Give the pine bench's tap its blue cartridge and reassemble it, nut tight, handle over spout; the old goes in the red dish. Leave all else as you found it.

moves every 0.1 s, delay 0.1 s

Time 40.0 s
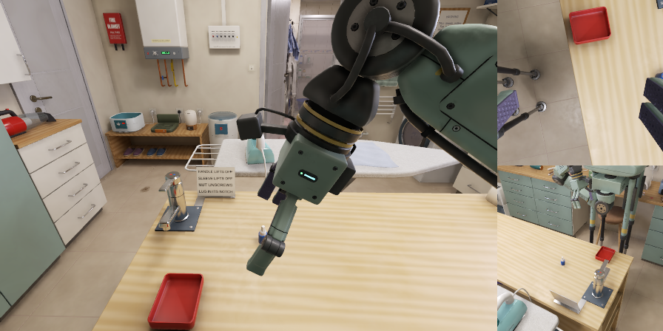C527 R508559309463593509521499598120e585552251

hold
R500497500
R500490500e500491500
R500482500e500482500
R500475500e500476500
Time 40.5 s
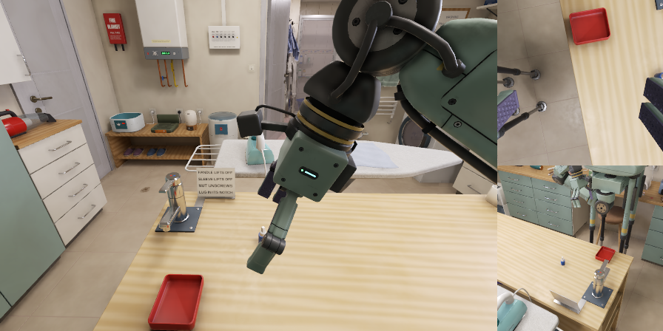C527 R508557309463593509521499598120e584551251

R500475500e499476501
R500476500e499477500
R500483500e501481499
R500492500e502489499
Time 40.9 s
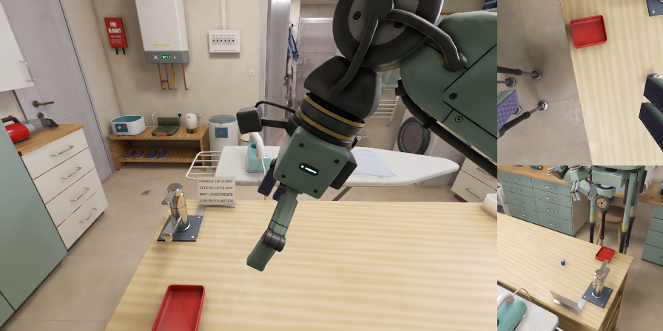C527 R505552309464593509521499598120e581546251

hold
hold
hold
hold
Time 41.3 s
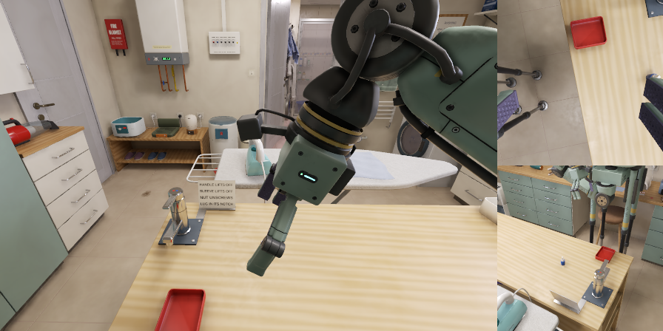C527 R505553309463593509521499598120e582546251

R495501506500502501460
R490504515500505501500
R482509527501510502500e497500522
R474512537501513504500e496501531
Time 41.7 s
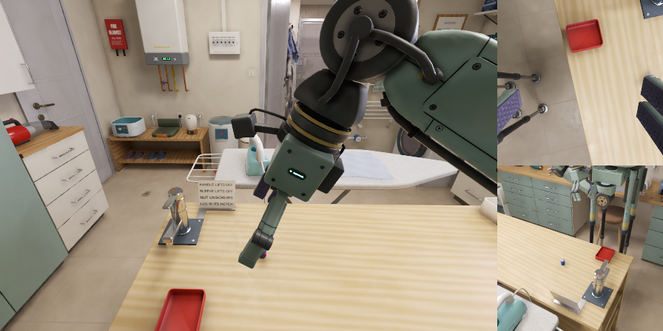C527 R502554313463592511526499597113e581545252

R470514542502515505500e495505538
R470514543502516504500e493505540
R469514544503516504500e490507542
R468514546503517504500e488508543
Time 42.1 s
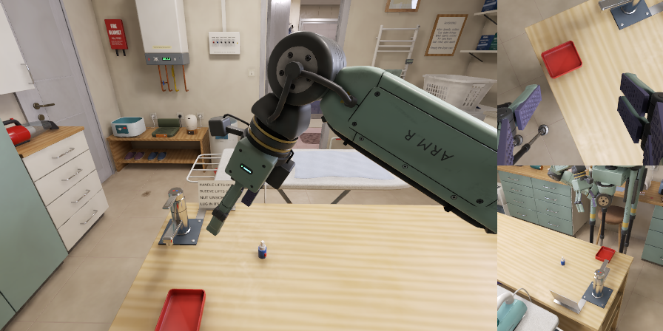C527 R490560330461590520546500589080e579546267

R469514544503516504500e486504537
R469514545503516504500e484504538
R470514544504516504500e482502535
R469514544504516504500e480506537
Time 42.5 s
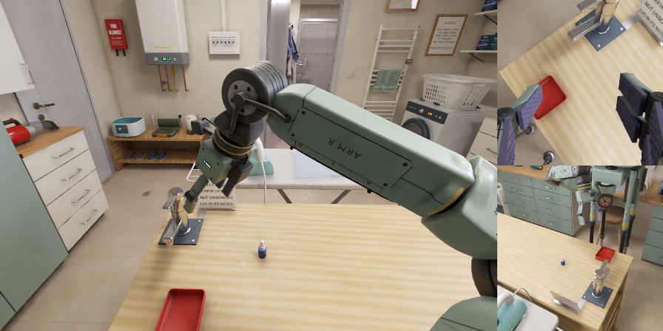C527 R478566348463587532565500576080e573548284

R469514544504517504500e477504535
R469514545504517504500e474508538
R470513544505516503500e472504534
R470513544505516503500e469506534
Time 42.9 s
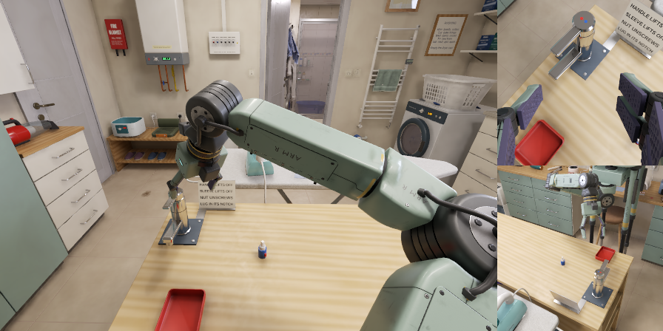C527 R465572367467584544580500559080e563550299

R471513542505516502500e468508532
R472513540504515502500e467505529
R476511534504513502500
R481508528504510502500
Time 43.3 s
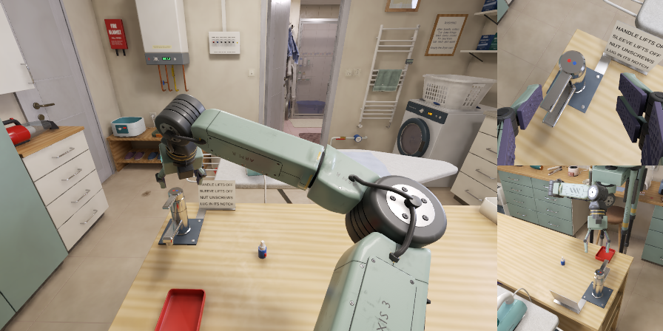C527 R453577383475580554591500541080e549552313

R488506518503507501500
R493504512502504500500
R497501505501502500500
R499500502
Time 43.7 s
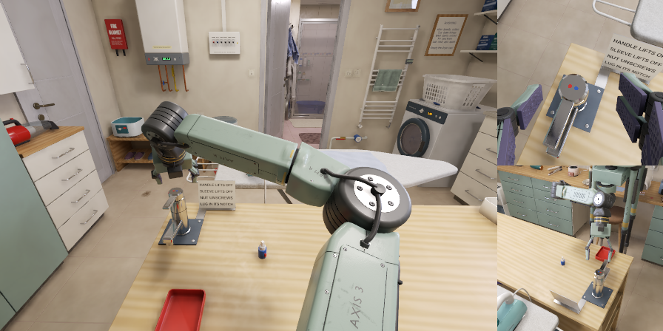C527 R449579390480578559594500533080e542551317

hold
hold
R497502502500500500486
R493505505500499500500
R491511507
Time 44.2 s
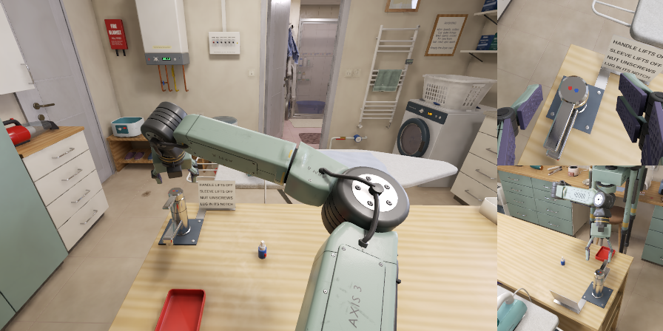C527 R448580391480578559594500533079e541551318

R492515508500499500500
R494519506
R497520505
R499520503
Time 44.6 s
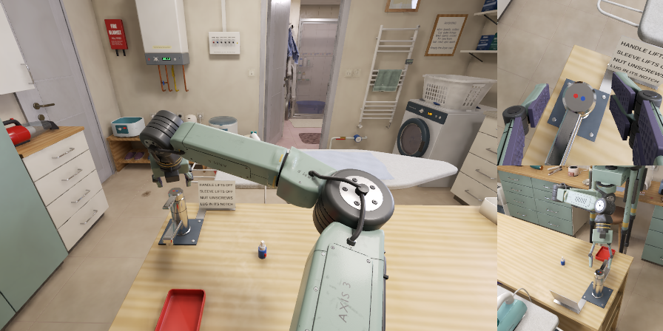C527 R445585394479578558594500534066e538554320

R499517503
R499512502
R500507501
R500503500
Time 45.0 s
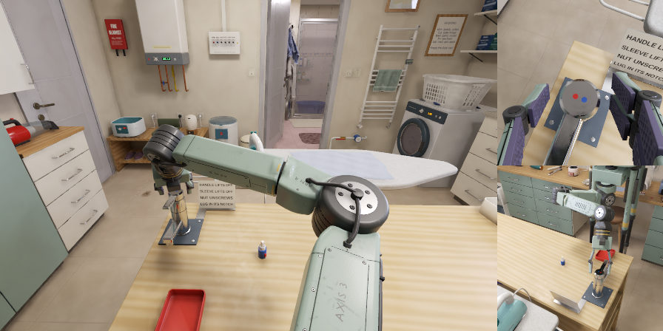C527 R444592395479578558594500534066e538557321

hold
hold
R500500500500500500460
R500500500500500500460
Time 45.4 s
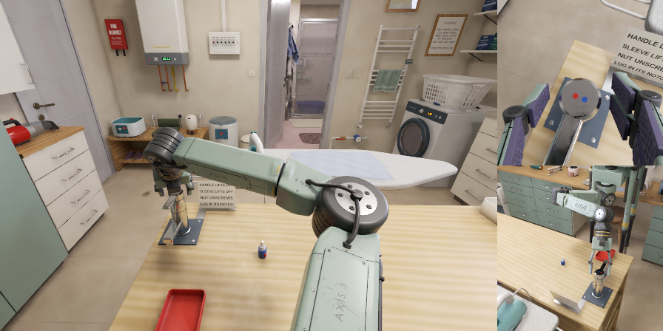C527 R444593395479578559594500534066e539557321

R500500500500500500460
R500500500500500500460
R500500500500500500460
R500500500500500500460
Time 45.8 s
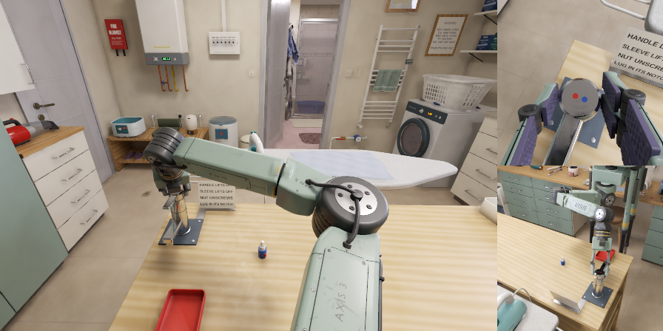C527 R444593395479578559594500534044e539557321

R500500500500500500490
R500500500500500500490
R500500500500500500490
hold
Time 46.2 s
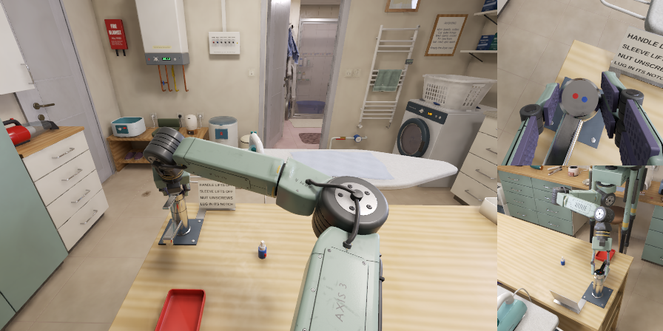C527 R444593395479578559594500534044e539557321

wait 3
R500495500
R500490500
R501482500
R503478500
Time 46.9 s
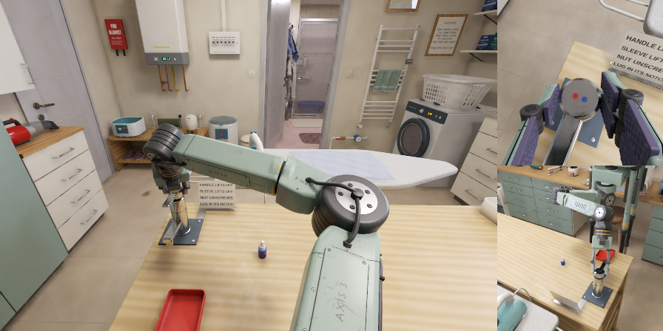C527 R444591395479578558594500534044e538556321

R512480497500501500500
R522488495500503500500
R533505493499505500500
R537521492499506500500
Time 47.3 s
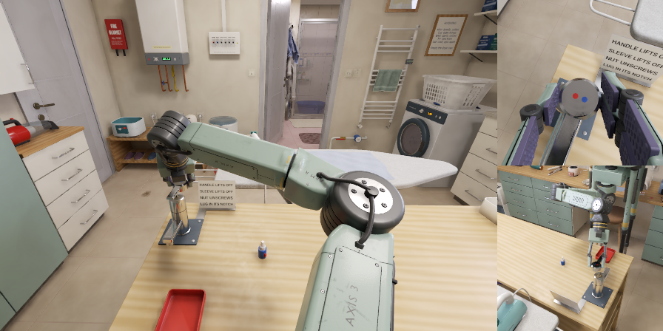C527 R451584394480578559595500532044e541553319

R538535492498507500500
R535542493498507500500
R534546493498507500500
R533546493499507500500
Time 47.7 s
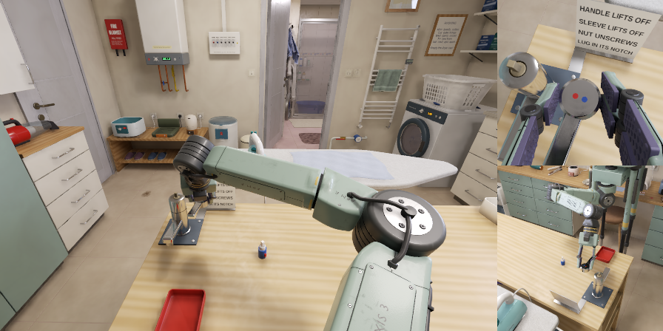C527 R466599391486579559597501522044e553558313

R532545493499507500500
R529542493499506500500
R523539495499504500500
R516534496499503500500
